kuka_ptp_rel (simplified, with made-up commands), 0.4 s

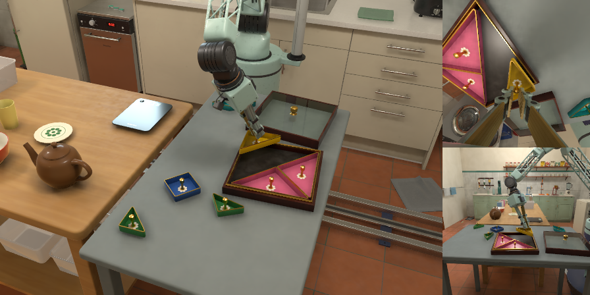R joints -10 41 96 23 64 35, 710 239 111, -36 29 -89, -62 -78 0, 14. Torso joints 52. Camera 1854 556 892, -75 -29 -59, -37 93 1

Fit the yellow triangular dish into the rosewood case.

PTP_REL {A1 -0.03, A2 0.22, A3 0.21, A4 0.09, A5 -0.41, A6 -0.15}
GRIP(0.3)
